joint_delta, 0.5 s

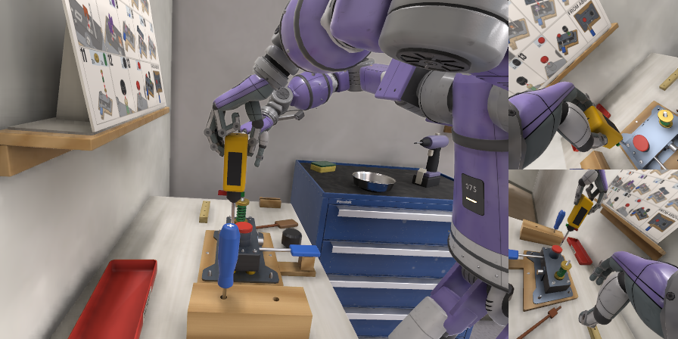R joints 41 100 -36 112 134 -30 -55, 429 -342 194, 15 14 -98, 71 67 21, 60, tips 15 9 124, 24 84 126, 6 84 125, -10 40 66. L joints 125 15 -91 102 68 -79 74, 498 -78 283, -4 2 -100, -96 27 4, 35, tips 19 -20 125, 24 -71 126, 7 -69 125, -10 -43 56. Torso joints 453. Base. Camera 552 501 403, -16 -95 -26, -99 14 9

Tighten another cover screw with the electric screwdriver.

R499499500500499501500500t500500500i500500500m500500500r500500501 L488426515391514568370485t502455481i498523492m499519492r500500500
